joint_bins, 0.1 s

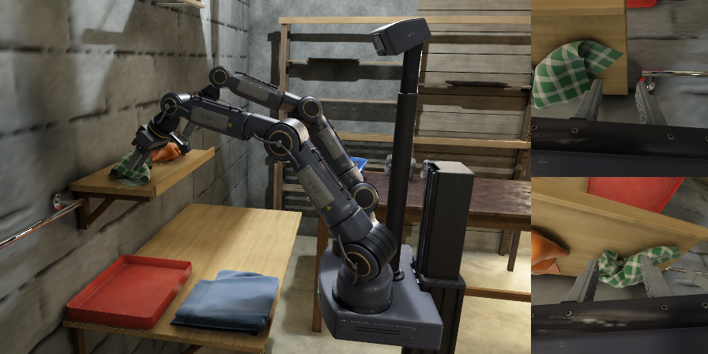R joints -14 35 12 40 -24 80 -6, 642 -134 522, 48 19 -86, -37 93 0, 50. L joints -30 47 -25 38 -4 63 3, 716 78 475, 62 -10 -77, 16 99 0, 40. Torso joints 554. Base. Camera 179 1170 770, 14 -95 -27, -99 -15 2

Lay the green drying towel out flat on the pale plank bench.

128 128 128 128 128 127 128 117 128 128 128 128 128 128 128 93 128 128 128 128
